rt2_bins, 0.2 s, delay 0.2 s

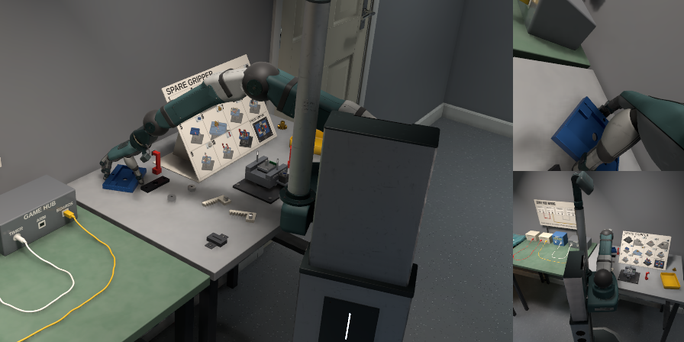R 143 741 15, 16 2 -99, -9 100 1, 94, tips 15 -9 124, 21 100 126, 4 102 125. Base. Camera -1402 -69 1017, 85 22 -49, 28 -96 6

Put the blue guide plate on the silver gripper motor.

0 128 128 128 128 128 128 11 128 130 127 128 128 128 128 129 128 128 128 128
